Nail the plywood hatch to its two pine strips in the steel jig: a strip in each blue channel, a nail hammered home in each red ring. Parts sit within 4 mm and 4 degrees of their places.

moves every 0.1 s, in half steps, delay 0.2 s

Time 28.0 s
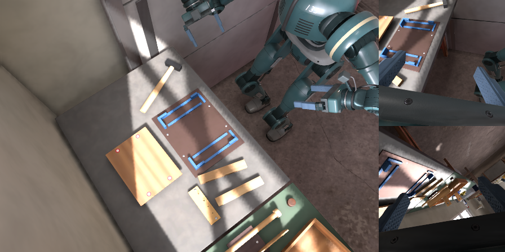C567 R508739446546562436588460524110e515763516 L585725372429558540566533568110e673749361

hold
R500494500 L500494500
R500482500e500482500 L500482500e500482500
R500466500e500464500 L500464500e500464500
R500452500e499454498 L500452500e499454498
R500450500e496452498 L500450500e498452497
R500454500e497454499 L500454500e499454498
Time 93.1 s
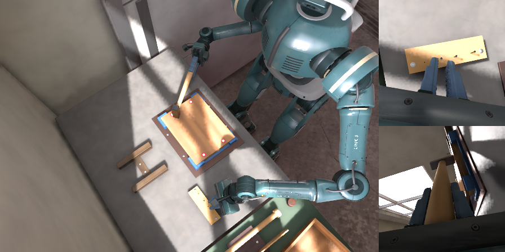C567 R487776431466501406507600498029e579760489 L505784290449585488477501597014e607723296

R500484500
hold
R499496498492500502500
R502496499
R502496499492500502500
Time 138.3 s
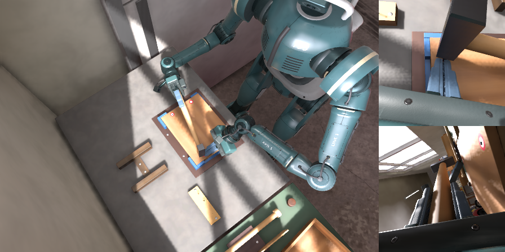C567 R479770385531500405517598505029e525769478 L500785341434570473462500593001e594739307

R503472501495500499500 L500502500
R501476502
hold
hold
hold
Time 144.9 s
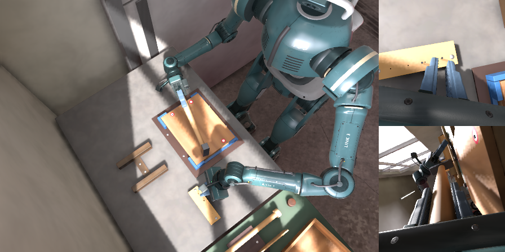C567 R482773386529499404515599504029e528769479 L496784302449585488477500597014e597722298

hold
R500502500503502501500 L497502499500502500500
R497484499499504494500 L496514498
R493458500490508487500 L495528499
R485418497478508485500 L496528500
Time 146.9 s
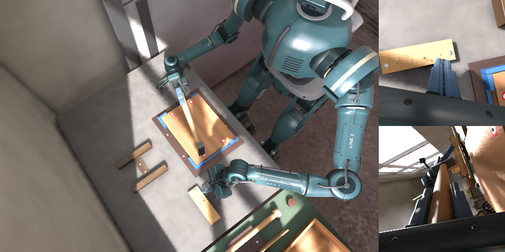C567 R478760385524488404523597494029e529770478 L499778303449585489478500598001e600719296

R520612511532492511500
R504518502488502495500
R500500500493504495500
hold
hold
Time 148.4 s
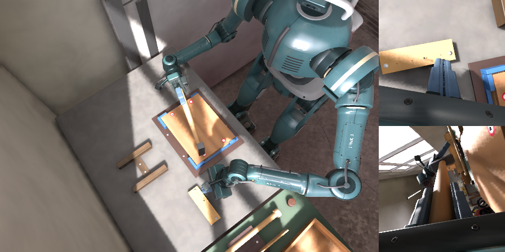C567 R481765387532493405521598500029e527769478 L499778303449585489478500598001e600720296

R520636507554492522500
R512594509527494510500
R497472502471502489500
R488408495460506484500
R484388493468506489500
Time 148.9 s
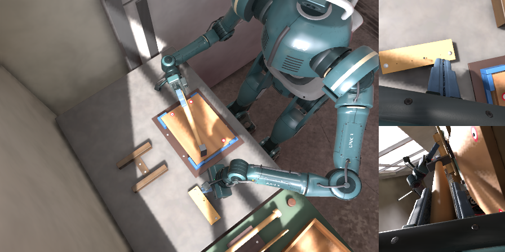C567 R481771387534501406518598507029e526769480 L499778303449585489478500598001e600720296

R503514501517498506500
R518640508556490521500
R515618510533494513500
R502526503489502497500
R500502500490502494500
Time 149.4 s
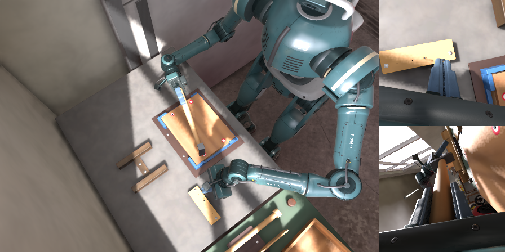C567 R481773387534508406515598514034e525768481 L499778303449585489478500598001e600719296

R500504500
R500502500505500501500
hold
R500502500503500501500
R499482498497500499500
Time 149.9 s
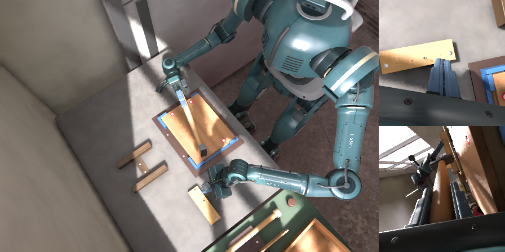C567 R481773387532499405519598506029e527769480 L499778303449585489478500598001e600720296

R498454497487500498500
R491406496470502492500
R487386494464502486500
R502498499506498503500
R517632506551492521500
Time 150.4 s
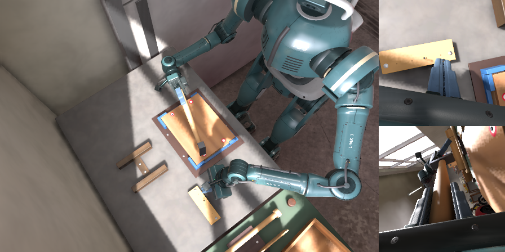C567 R480760386531488406522597495029e526769477 L499778303449585489478500598001e600720296

R512604509529494511500 L500500500
R497480502475502489500
R488412495462506483500
R484382493462506487500
R503500501510498506500
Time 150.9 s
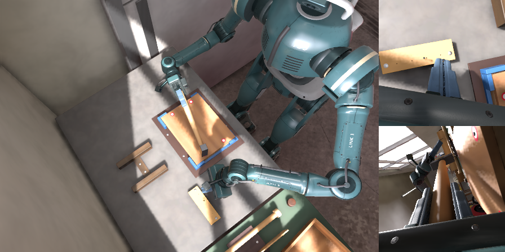C567 R481768387533494406521598501029e526769478 L499778303449585489478500598001e600720296

R518636508557492523500
R513624511540494514500
R503528505491500496500
R500502500488502495500
R500504500500502500500
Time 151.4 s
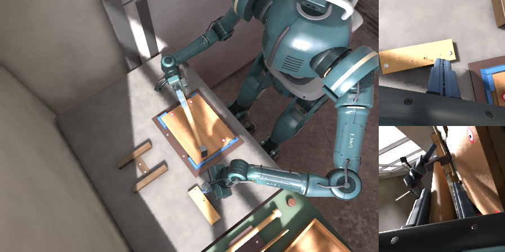C567 R482774387534505406516598511033e525768480 L499778303449585489478500598001e600719296

hold
R500504500
R500502500503500501500
R497480499496500498500
R495448499486502492500
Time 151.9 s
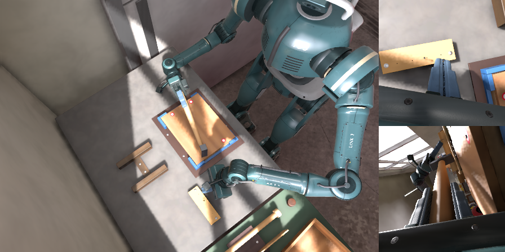C567 R482774387533500406518598506029e526769480 L499778303449585489478500598001e600719296

R486390496469504486500
R485370495460504484500
R500498500506498503500e483492514
R520652507557490523500
R515622510536494514500
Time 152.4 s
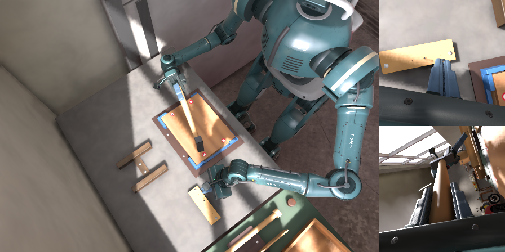C567 R479754386531483406525596490029e525768479 L499778303449585489478500598001e600719296

R497480502473502490500
R488400495462506483500
R483362494457506486500
R501498502506498503500
R520656507560490523500
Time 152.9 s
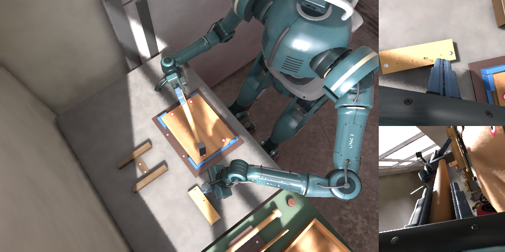C567 R480759386531486406524597494029e526769478 L499778303449585489478500598001e600720296

R518646511544494516500
R503534505492502498500
R500504500493502495500
hold
hold
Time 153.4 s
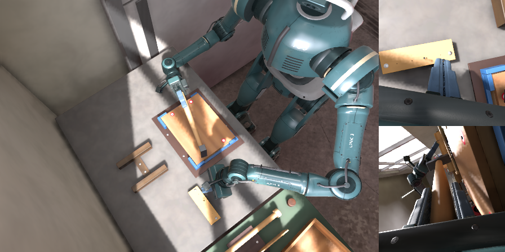C567 R482774387533499406519598506029e526768480 L499778303449585489478500598001e600720296

hold
R498476501493500500500
R496442500482500497500
R488382495465502492500
R488372495463504489500
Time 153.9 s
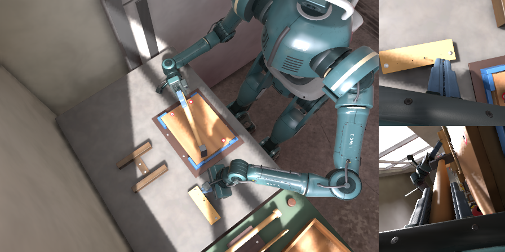C567 R481771387534498406519598505029e525768481 L499778303449585489478500598001e600720296

R503514501512498505500
R518662508559492522500
R512614509529494511500
R498468501469502490500
R488388495455506482500
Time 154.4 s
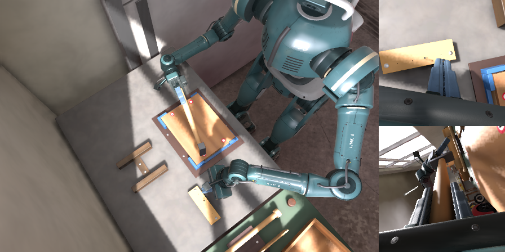C567 R482773387535508407513598514033e523767482 L499778303449585489478500598001e600719296

R483364494461506485500
R503514501517498506500
R520666507562492524500
R513642511539494515500
R503530505488500495500
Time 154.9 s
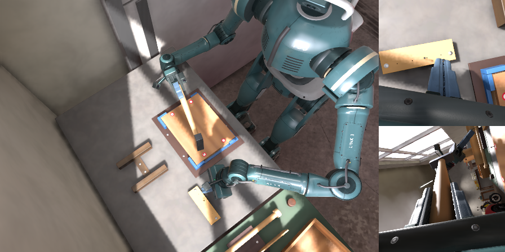C567 R481766386534500406517598506029e523767483 L499778303449585489478500598001e600720296

R500502500489502493500
hold
R500504500504500502500
hold
hold
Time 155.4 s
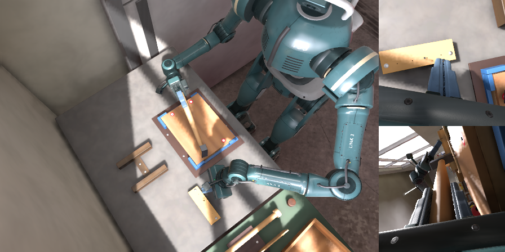C567 R482775387535499406517598505029e525768480 L499778303449585489478500598001e600720296

R497476502495500496500
R492440502485500490500
R486380496467502487500
R488372495464504486500
R502514499514498504500
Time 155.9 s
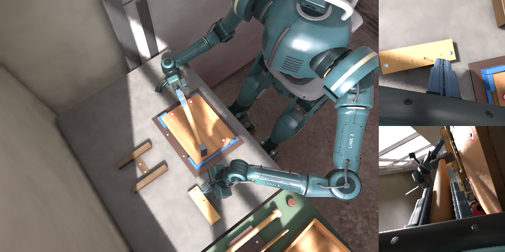C567 R481767387534493406520598500029e525768479 L499778303449585489478500598001e600720296

R517660506560492523500
R512612509529496511500
R497468502468502489500
R488388495455506482500
R484364493462506487500e497504488
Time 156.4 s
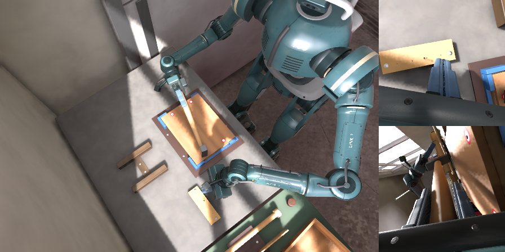C567 R481772388535502406517598508029e525768480 L499778303449585489478500598001e600720296

R503512501516498507500e480488525
R518660508561492522500e476480542
R512614509529496511500e497494515
R497470502468502489500e523514475
R488388495454506480500e520516470
